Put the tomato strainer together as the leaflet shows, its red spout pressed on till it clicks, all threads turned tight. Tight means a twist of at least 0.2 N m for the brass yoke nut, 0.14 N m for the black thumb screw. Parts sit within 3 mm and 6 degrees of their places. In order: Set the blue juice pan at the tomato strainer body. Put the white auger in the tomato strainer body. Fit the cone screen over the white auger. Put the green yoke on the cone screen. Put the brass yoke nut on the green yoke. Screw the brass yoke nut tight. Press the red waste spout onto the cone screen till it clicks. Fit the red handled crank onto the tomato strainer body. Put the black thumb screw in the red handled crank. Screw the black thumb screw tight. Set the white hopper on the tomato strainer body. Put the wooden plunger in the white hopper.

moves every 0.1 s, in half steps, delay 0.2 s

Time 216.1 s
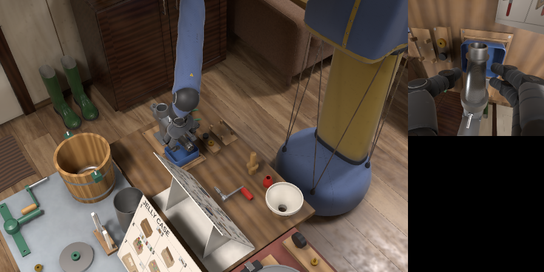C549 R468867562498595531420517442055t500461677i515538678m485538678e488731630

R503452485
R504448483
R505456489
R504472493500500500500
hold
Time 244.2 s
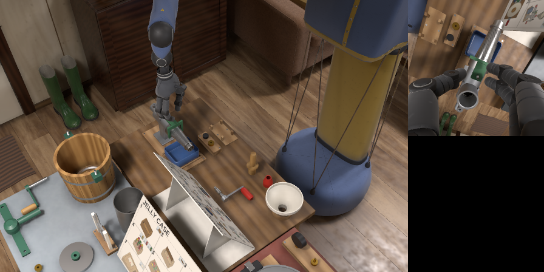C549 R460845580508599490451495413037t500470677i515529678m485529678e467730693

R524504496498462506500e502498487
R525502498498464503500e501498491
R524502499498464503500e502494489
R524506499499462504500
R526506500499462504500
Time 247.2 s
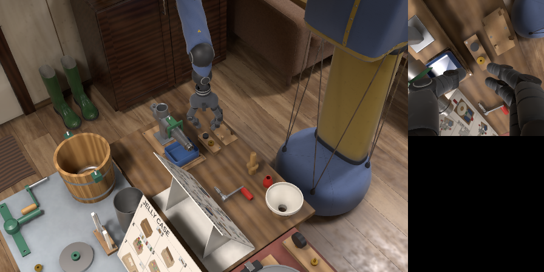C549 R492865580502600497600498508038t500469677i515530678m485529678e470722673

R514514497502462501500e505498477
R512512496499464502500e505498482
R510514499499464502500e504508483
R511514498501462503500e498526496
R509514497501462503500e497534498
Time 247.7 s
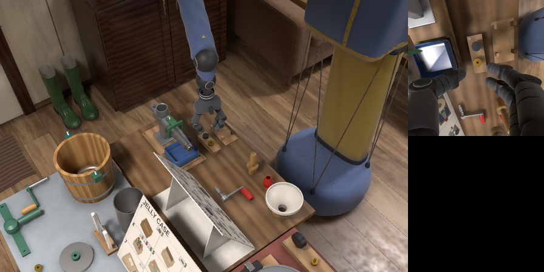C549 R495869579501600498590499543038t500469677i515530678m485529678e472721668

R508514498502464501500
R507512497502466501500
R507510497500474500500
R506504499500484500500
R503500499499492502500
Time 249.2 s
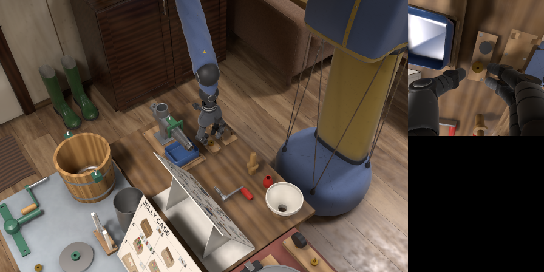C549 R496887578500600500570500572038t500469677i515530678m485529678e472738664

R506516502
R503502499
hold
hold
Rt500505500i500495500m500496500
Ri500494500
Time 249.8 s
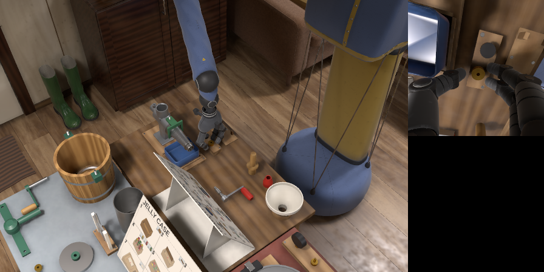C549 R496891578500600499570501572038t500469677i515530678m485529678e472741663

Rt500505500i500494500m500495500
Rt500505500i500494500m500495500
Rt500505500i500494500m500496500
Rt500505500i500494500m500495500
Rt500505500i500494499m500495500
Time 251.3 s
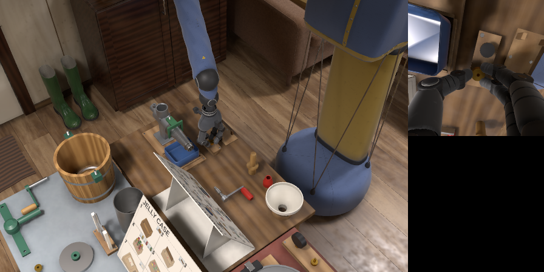C549 R495886578500600499570501572013t500482676i515518678m485518678e472738665

R455400499t500523489i500480492m500481492e499438521
R450398496t500526488i500478491m500479491e500440522
R449402498t500523489i500480492m500481492
R446400498t500525488i500478491m500479491
R437410504t500528486i500476490m500477490
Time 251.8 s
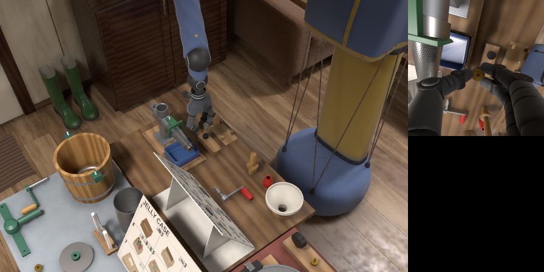C549 R483860578500600499570501572012t500483676i515517678m485518678e471720673

R425426508
R412452510t500526487i500478490m500478490
R410474510502500501500t500523489i500480492m500480492e502490501
R430496509t500521491i500482493m500482493
R453506505t500520491i500483493m500483493
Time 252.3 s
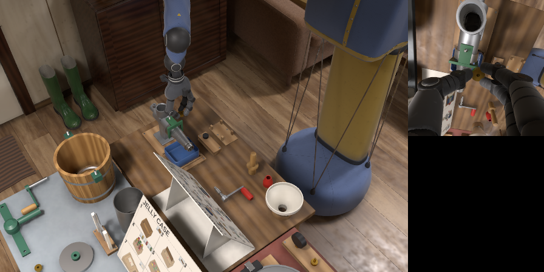C549 R461844580500600499570500572012t500483676i515517678m485518678e471712679

R478506505
hold
hold
hold
R503498499502500501500
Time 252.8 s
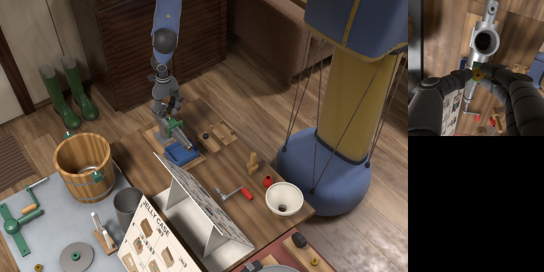C549 R454846580500600499570501572012t500482676i515517678m485518678e471712679

R503500499504500501500
R503500499504500501500
R503500499504500501500
R503502499
R503506499503500499500
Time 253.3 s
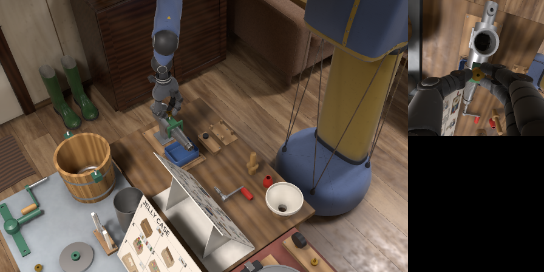C549 R454846581499600502570499572012t500482676i515517678m485518678e471712676

R503508499
R503510499
R504510501
R504510501
R503504499
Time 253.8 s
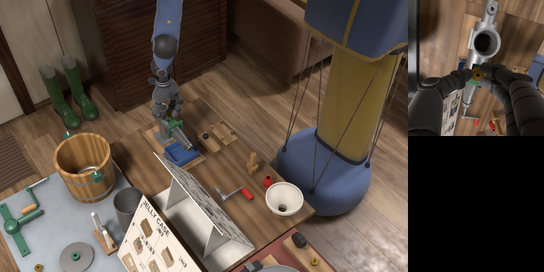C549 R454849581500600504570497572012t500482676i515517678m485518678e471714674

hold
Rt500523489i500481492m500481492
Rt500520491i500483493m500483493
R503498499500506500500
R502498501500534500500
R503496502499564502500t500521491i500482493m500482493e495522504
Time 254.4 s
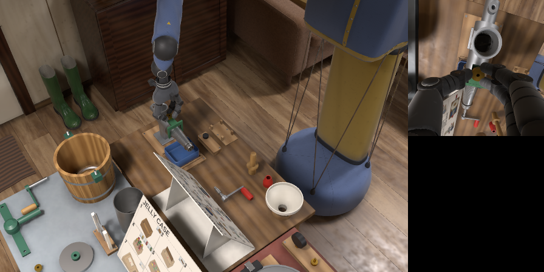C549 R454850581500600504571497570012t500482676i515517678m485518677e471715674

R503498502501578503500t500524489i500480492m500480492
R503498502500574500500t500527486i500478490m500478490
R503496502500546500500t500528486i500477490m500477490
R503498499500516500500
Rt500526487i500479491m500478490
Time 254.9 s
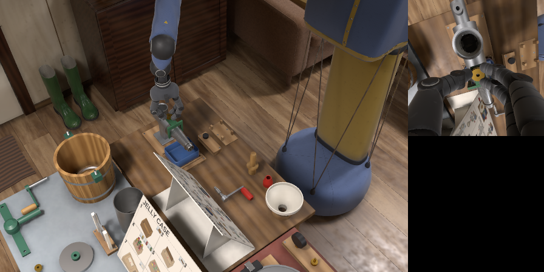C549 R454850581502600503598498520012t500482676i515516678m485517677e470720678

Rt500527487
Rt500522490i500483493m500482493
Rt500508497i500494498m500494498
R503496499t500499500i500501500m500501500
Rt500498500i500502500m500502500
Rt500497500i500503500m500503500
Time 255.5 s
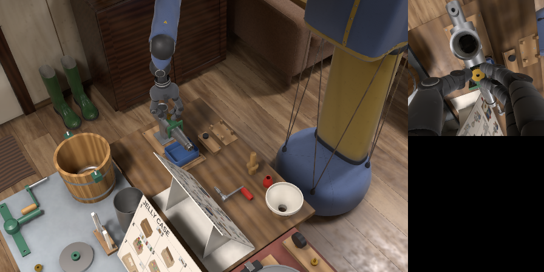C549 R454850581502600503598498519014t500482676i515517678m485518678e470721678

Rt500496500i500503500m500504500
Rt500488500i500513500m500513500
Rt500486500i500518499m500514500
Ri500513499m500510500
Ri500505500
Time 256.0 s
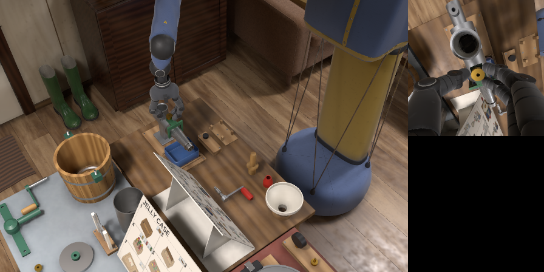C549 R454850581502600503598498519033t500472677i515526678m485528678e470721678

R504496501500496500500
R504496501500476500500
R503498499500454500500
R503498499500444500500
R506496499500448500500e505486484
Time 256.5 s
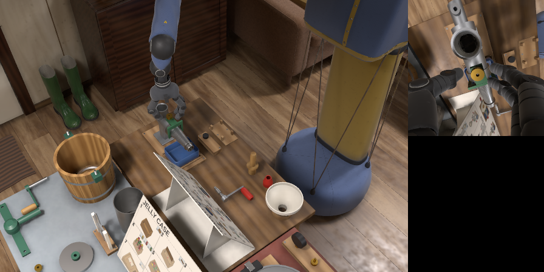C549 R454850581502600503595498531048t500464677i515535678m485534678e470719677

R519494493497468501500
R530494491496488502500
R532496492495498504500
R529496493494500501500
R533498505
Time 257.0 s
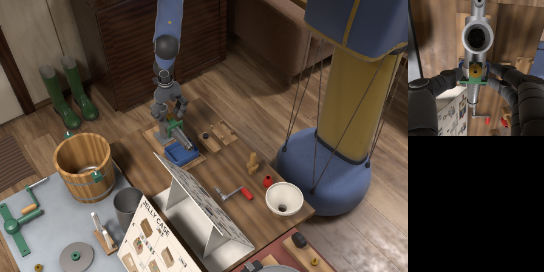C549 R458850580500600502581499559048t500464677i515535678m485534678e470716677

R532498516
R511496517
R486496515
R475498520
R476498530e497500519
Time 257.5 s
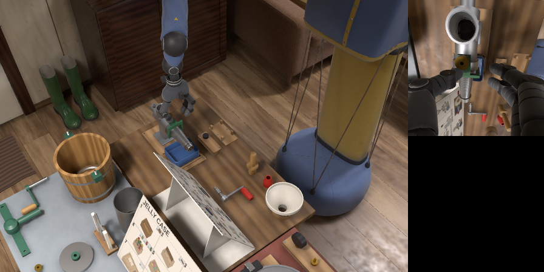C549 R463850581499600499581501559049t500463677i515535678m485534678e470717681

R485498538t500504499e496500524
R491498535t500507499e497502519
R488496507t500508499
R486496477t500508499
R509496453t500506499
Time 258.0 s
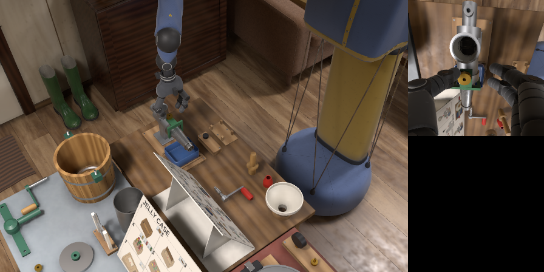C549 R457850588500600499581501559051t500461677i515535678m485534678e469716686

R536498449t500501500
R547498476t500498500
R539498509
R511496519t500497500
R485496516
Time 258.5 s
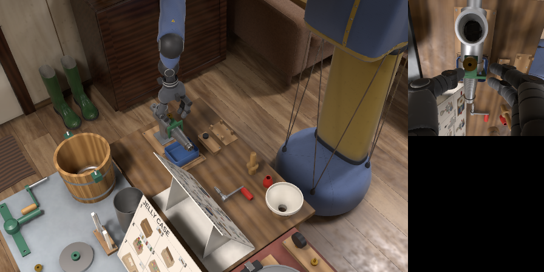C549 R462850580500600500581500559046t500466676i515535678m485534678e470717680

R474498521
R476500530t500502500e497500519
R484500535t500505500
R491498532t500507500
R487496508t500509499
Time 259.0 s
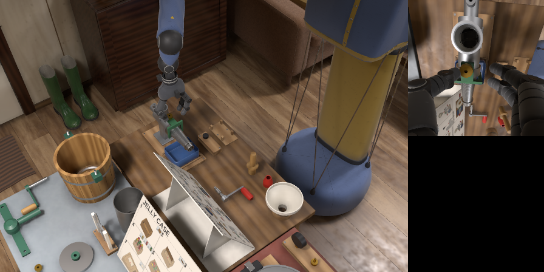C549 R458850585500600499581501559054t500458677i515535678m485534678e469716684

R486494477t500508499
R511496454t500505499
R538498449t500499500
R547498476
R538496508t500497500e499498504
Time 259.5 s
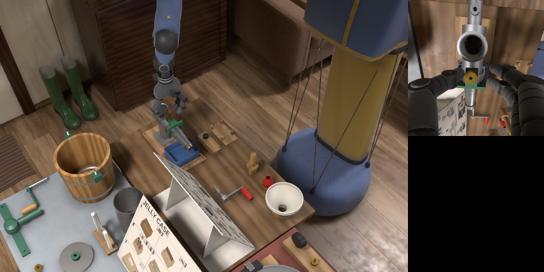C549 R458850581500600500581500559045t500467676i515535678m485534678e470717679

R510496521
R485496516
R474498521
R476500530t500502500
R483500537t500505500
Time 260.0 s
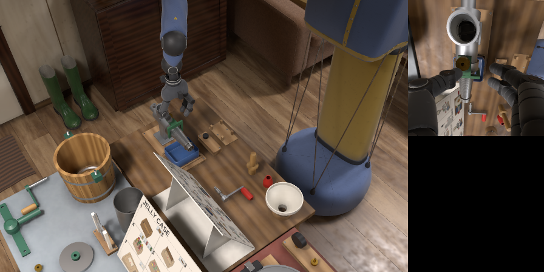C549 R461850582500600499580501559051t500461677i515535678m485535678e470716681

R491498532t500507499
R489496510t500508499
R483496482t500508499
R488496478
Rt500499500
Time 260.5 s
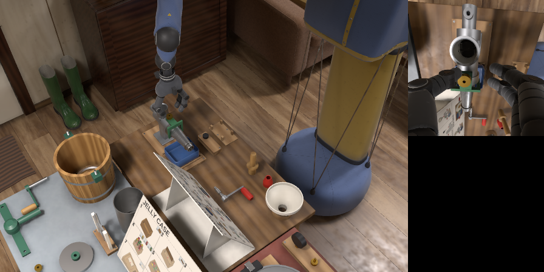C549 R455850586500600499581501559047t500466677i515535678m485535678e469717684

hold
hold
R502496501
Rt500499500
R514498485
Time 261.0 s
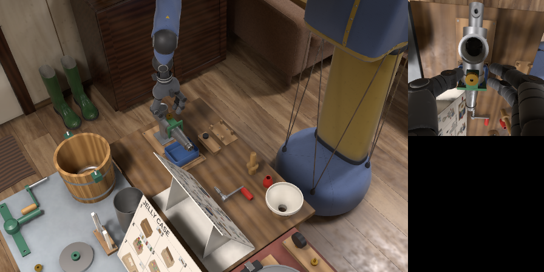C549 R454850585500600500581500559047t500465677i515535678m485535678e469717683

R536498464499502502500e506502466
R546496466
R546496492
R525496514
R495496518
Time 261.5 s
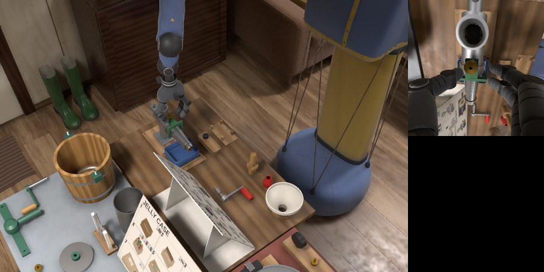C549 R461850579499600499581501558048t500464677i515535678m485535678e470716679

R479498517
R475500524
R481500533t500504499
R489498538t500506499
R490496522t500507499
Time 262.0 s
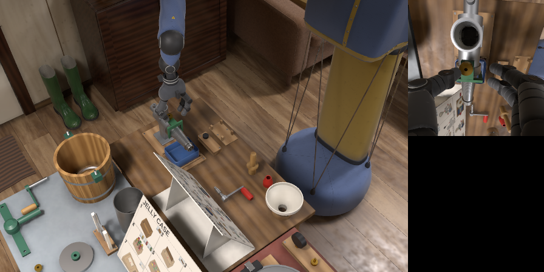C549 R458850585499600499581501559053t500459677i515535678m485535678e469716684

R484494492t500508499
R496496462
R526498445t500501500e508504443
R544498462t500498500
R547496495
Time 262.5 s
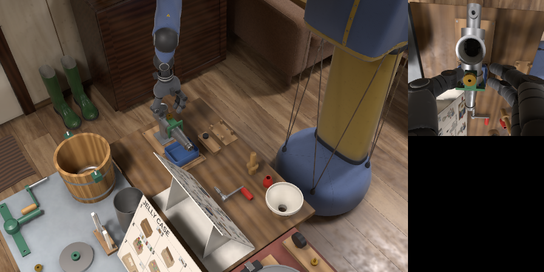C549 R456850583499600499581501558045t500467676i515535678m485535678e470717680

R527496517t500498500
R495496518
R477498516
R474500526t500501500
R481500533t500503500
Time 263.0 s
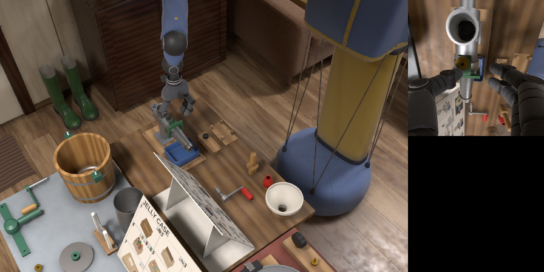C549 R462850581499600499581502559050t500462677i515535678m485535678e470716681

R490500537t500505500
R490498522t500507499
R484496492t500508499
R495496463
R527498448t500501500e508504443
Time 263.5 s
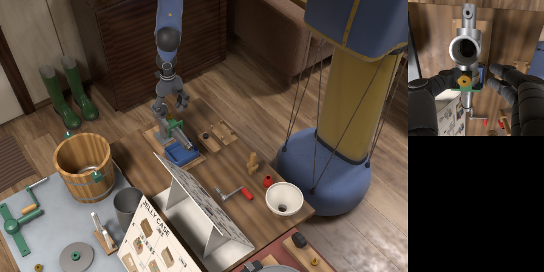C549 R456850588499600499581501558048t500464677i515535678m485535678e469717686

R545498460t500498500
R547496495
R525496516t500498500
R495496518
R477498516
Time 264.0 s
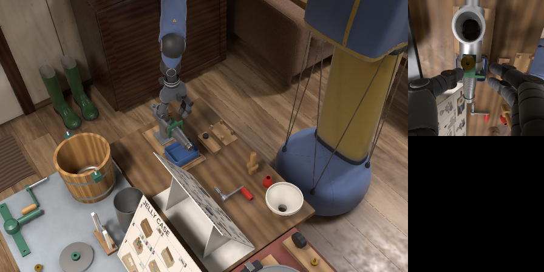C549 R463850581499600499581501558048t500465676i515535678m485535678e470716680

R475500524
R481500533
R489498538t500505499
R492498523t500507499
R486496493t500507499
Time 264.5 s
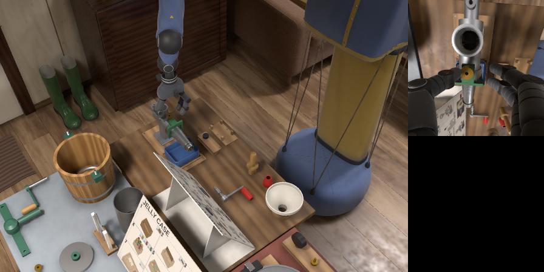C549 R457850586499600499581502558053t500459677i515535678m485535678e469717686

R495496463t500505500e506502458
R526498445t500501500
R543498459t500498500
R546496492
R524496518
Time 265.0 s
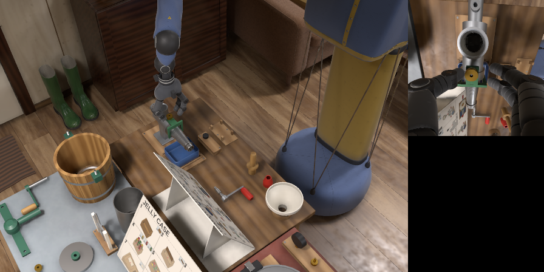C549 R459850580499600499581501558046t500466676i515535678m485535678e470717678

R497496519
R479498517
R475500524t500502500
R481500533t500504500
R489498538t500506500
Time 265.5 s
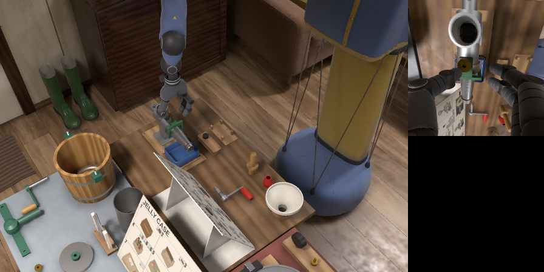C549 R460850582499600499581502559052t500460677i515535678m485535678e469717683

R490498522t500507499
R484496492t500508499e502502482
R484496477e505500467
Rt500501500e503504478
R501498496t500498500
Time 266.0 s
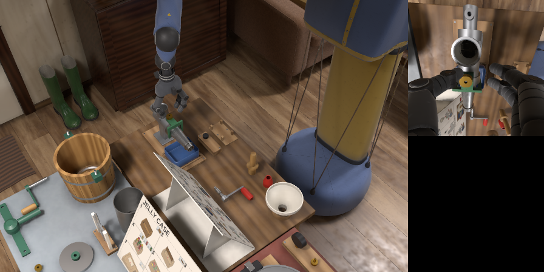C549 R455850586499600499581501558046t500466677i515535678m485535678e469716684

Rt500497500
hold
hold
R525496473
R547496454500498500500
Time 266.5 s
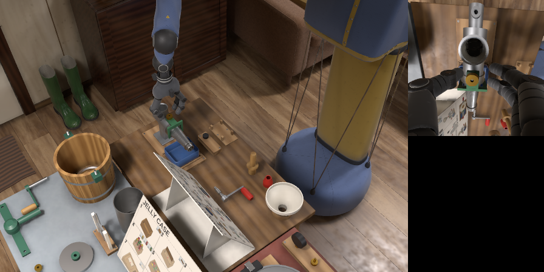C549 R454850585499600499581501558048t500464677i515535678m485535678e469716683

R551496474
R539496506
R510496518
R485496516
R475498520
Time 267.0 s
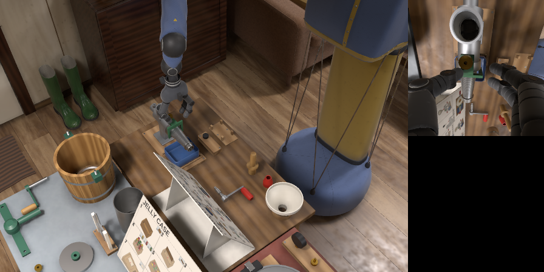C549 R463850581499600499581501559049t500464677i515535678m485535678e470717681

R476500530t500502500
R486500536t500504500e497500519
R493500533t500506499
R488498507t500507499
R486496477t500507499
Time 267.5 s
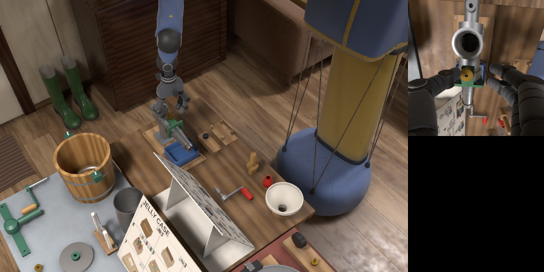C549 R457850587499600499581501559053t500459677i515535678m485535678e469716687

R509496453
R538498449t500499500
R548498474
R538496508t500498500
R510496521
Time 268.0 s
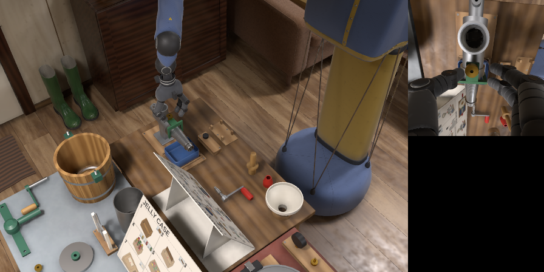C549 R460850579499600499581501559047t500466676i515535678m485535678e470717679

R486496517t500499500
R475498520e499500504
R476500530t500502500
R484500535t500504500
R491498532t500506499
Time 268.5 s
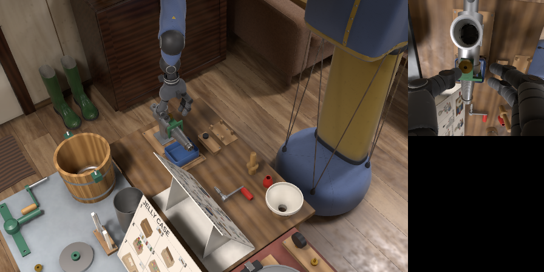C549 R459850583499600499580501559052t500460677i515535678m485535678e469716683

R488496507t500508499
R486496477t500507499
R509498453t500504499
R538498449t500499500
R548498478
